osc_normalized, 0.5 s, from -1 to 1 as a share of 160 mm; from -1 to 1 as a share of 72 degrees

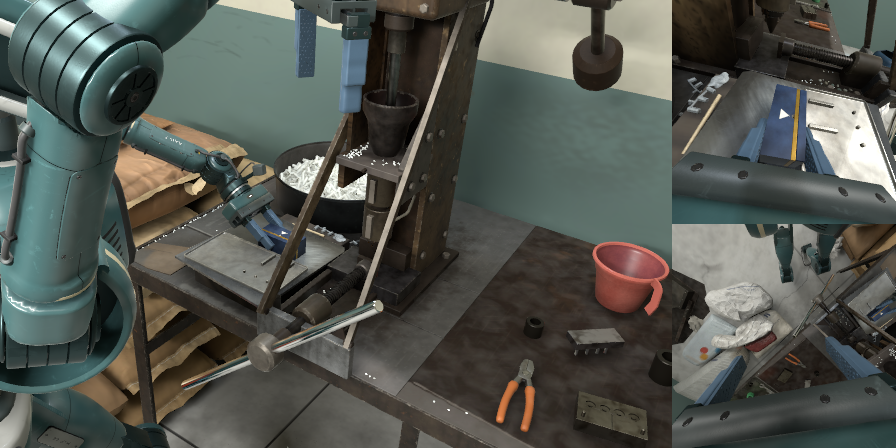R 358 -213 596, 0 0 -100, 0 100 0, 110. L 498 324 68, 45 -68 -58, -84 -54 -1, 45. Base. Camera 87 -818 800, 38 78 -49, 91 -41 6

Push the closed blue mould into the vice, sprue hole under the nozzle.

[0.000, 0.000, 0.000, 0.000, 0.000, 0.000, -1.00, 0.000, 0.000, 0.000, 0.000, 0.000, 0.000, 0.39, 0.000, 0.000, 0.000]
